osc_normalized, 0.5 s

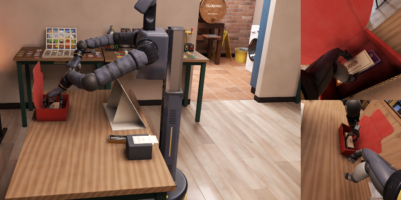R 507 -198 153, 0 0 -100, 46 89 0, 41, tips 15 19 124, 24 74 125, 6 75 125, -10 40 66, -21 39 60. L 601 44 43, 0 0 -100, -100 -8 0, 53, tips 15 -15 124, 24 -82 125, 7 -83 125, -10 -42 56, -22 -41 51. Base. Camera 197 1906 790, -9 -93 -35, -100 7 5

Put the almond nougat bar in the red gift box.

[0.000, 0.000, 0.000, 0.000, 0.000, 0.000, 0.15, 0.000, 0.000, 0.000, 0.000, 0.000, 0.000, 0.000, 0.000, 0.000, 0.000, 0.000, 0.000, 0.000, 0.000, 0.000, -0.004, 0.001, 0.174, 0.000, 0.000, 0.000, -0.28, -0.006, 0.106, 0.010, 0.003, -0.069, 0.002, 0.000, -0.066, 0.007, 0.000, 0.000, 0.000, 0.000, 0.000, 0.000, 0.000, 0.000, 0.000]
